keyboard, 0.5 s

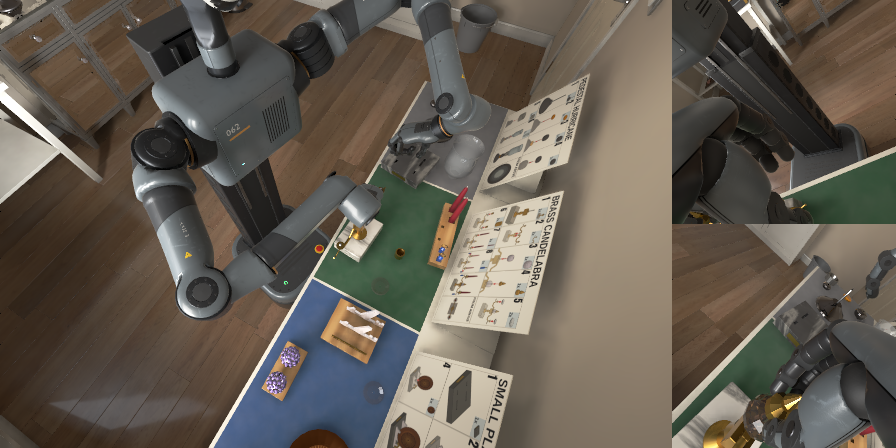R 74 801 451, -1 100 0, 37 1 93, 19, tips 16 29 124, 25 65 125, 6 64 125, -13 40 65. L 207 726 603, 0 100 1, 96 1 -28, 45, tips 17 -16 124, 26 -77 125, 6 -78 125, -13 -40 67. Base. Camera 996, 0 89 45, 100 0 0

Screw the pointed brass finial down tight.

R> w1 e53 x16 index 0 -1 0 middle 0 -1 -1 ring 0 0 -4
